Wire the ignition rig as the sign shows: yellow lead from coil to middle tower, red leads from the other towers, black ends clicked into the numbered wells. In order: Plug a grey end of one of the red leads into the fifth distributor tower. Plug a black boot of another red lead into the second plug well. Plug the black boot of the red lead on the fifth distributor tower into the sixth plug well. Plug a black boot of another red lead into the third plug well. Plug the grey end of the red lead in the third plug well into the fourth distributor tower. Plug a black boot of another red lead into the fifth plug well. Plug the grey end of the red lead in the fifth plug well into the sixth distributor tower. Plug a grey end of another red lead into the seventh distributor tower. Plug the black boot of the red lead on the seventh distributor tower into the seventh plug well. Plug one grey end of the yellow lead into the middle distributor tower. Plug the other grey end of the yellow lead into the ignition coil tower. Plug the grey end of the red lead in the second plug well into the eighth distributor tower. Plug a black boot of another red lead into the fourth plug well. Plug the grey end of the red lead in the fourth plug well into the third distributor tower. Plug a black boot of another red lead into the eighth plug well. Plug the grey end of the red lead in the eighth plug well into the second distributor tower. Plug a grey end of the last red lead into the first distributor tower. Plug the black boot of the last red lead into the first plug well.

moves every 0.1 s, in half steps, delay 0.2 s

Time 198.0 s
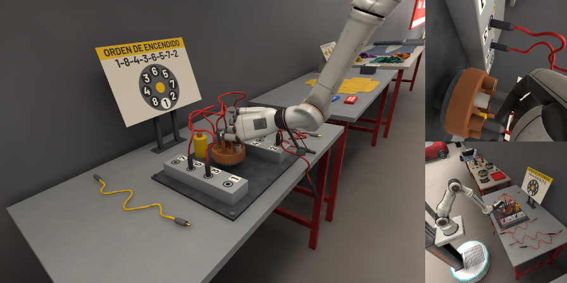C525 R516594463467542585406494466016t524541654i524593656m509562603r486556589l469556582e606472395

hold
Rm500500502
R505496493t501500500m500500501
R514486470
R524472445
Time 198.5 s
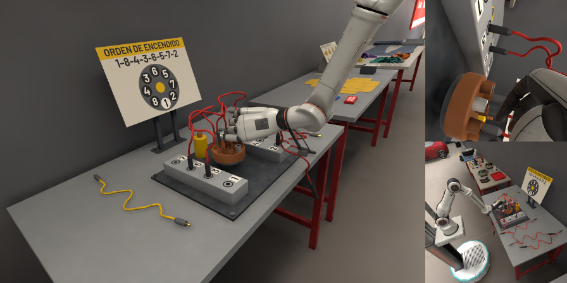C525 R516593461467542585406494467016t524541654i524593656m509562605r486557594l470555585e606471394

R536456422
R546442416
R557428456499496508500
R566420510497490518500
R574438547498486523500
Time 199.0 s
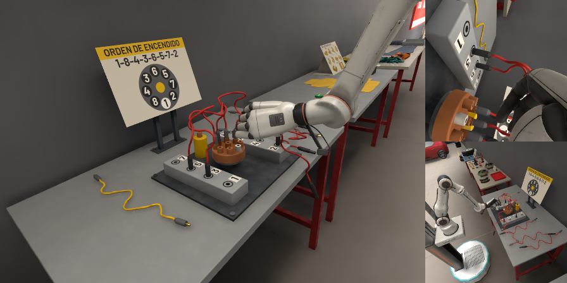C525 R526580445465541584407492465016t525541654i524593656m509562605r486557594l470555585e619459382

R576462556497484524500
R579478553498480523500
R583492542500478518500
R585502532500476518500
R593510526502474514500
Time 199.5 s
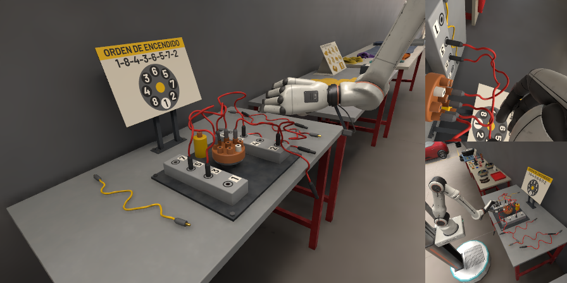C525 R546569456443534574418473449016t525541654i524593656m509562605r486557594l470555585e633458393

R608518519502474506500
R617524511504476499500
R622526504505478488500
R622528501505484475500
R621530494504490465500
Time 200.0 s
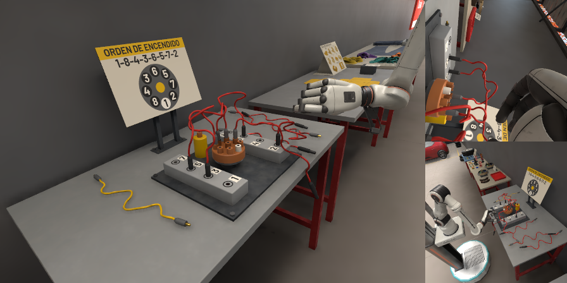C525 R574574459425530559434472430016t525541654i524593656m509562605r486557594l470555585e649463409

R620530490503494461500
R617528489502494459500
R611526492500494460500
R597522494500496469500
R579516493497496479500
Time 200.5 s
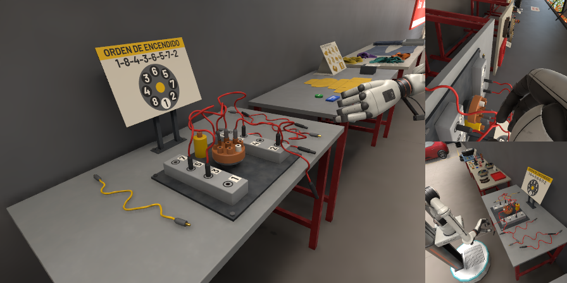C525 R607583457432550554436496424016t525541654i524593656m509562605r486557594l470555585e661458399

R557506496497496487500
R537500500496496493500
R517500501
hold
hold
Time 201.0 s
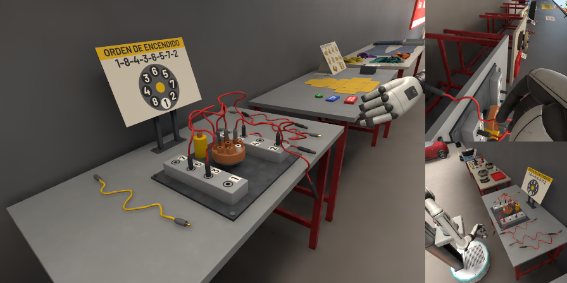C525 R621585456435557551439501421016t525541654i524593656m509562605r486557594l470555585e665457397

hold
hold
hold
R499500498
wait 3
B501504500
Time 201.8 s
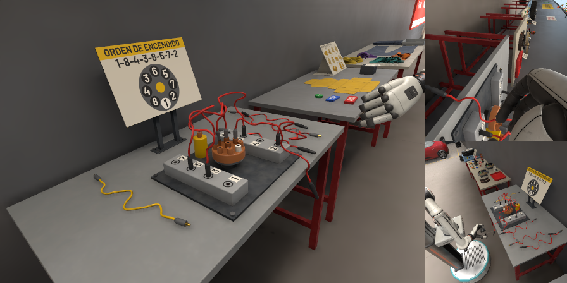C525 R621586456436558551438501421016t525541654i524593656m509562605r486557594l470555585e665457397

B504511500
B508520500
B512529500
B516537500
B518544500
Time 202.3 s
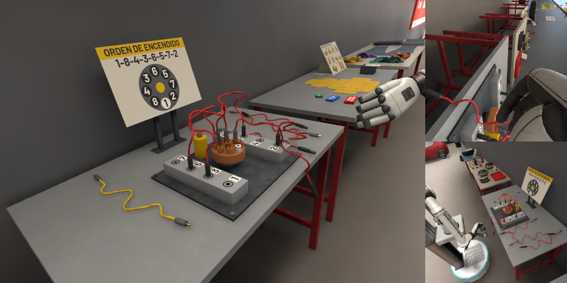C525 R613586452436557551438501421016t525541654i524593656m509562605r486557594l470555585e657457393

B520550500
B522556501
B524558501
B525561500
B526563500
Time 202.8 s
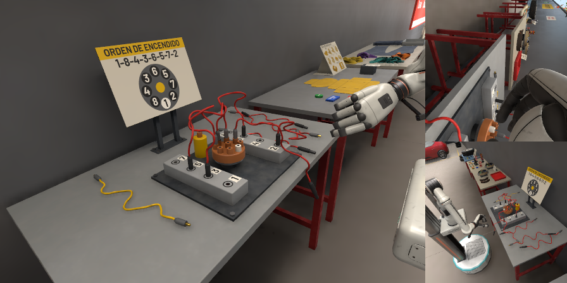C525 R586586437436557551438501421016t525541654i524593656m509562605r486557594l470555585e630457379

B525562500
B525560500
B523556500
B521552501
B519547501
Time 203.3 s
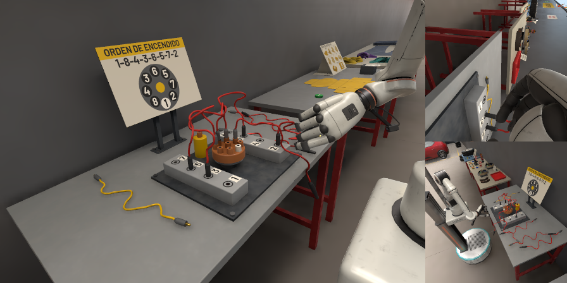C525 R553586421436558551438501421016t525541654i524593656m509562605r486557594l470555585e598457362

B517541500
B514534500
B510525500
B506516500
B503507500
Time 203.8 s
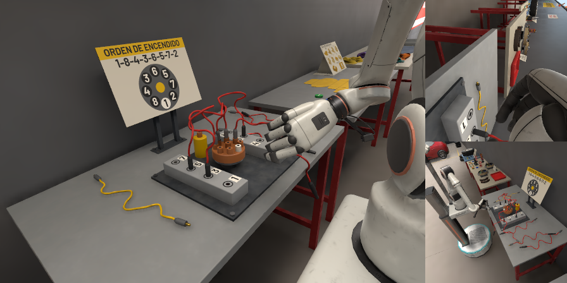C525 R532586410436558551438501421016t525541654i524593656m509562605r486557594l470555585e578457351

R503500500500500500500
hold
hold
hold
R526508506500498500500
